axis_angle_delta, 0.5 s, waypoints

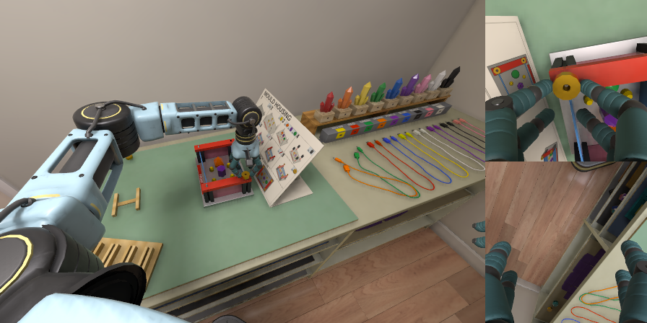R 431 -340 274, 0 0 -100, 24 97 0, 112, tips 19 -66 131, 19 66 131, -19 66 131, -19 -66 131. L 525 228 117, 0 0 -100, -55 84 0, 25, tips 19 21 131, 19 -21 131, -19 -21 131, -19 20 131. Base. Head 27 45. Camera 126 36 602, 63 32 -71, 45 -89 0

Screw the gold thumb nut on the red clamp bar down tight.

right index: 0.0 0.0 0.0; middle: 0.0 0.0 0.0; ring: 0.0 0.0 0.0
left position: 0.1 -2.0 0.0; rotation: 0.00 0.00 -1.00 62.3; gripper: 0.8; thumb: 0.0 -1.6 -0.6; index: 0.0 2.3 -1.0; middle: 0.0 2.3 -0.9; ring: 0.0 -2.5 -1.0
base: 0.0 0.0 0.0
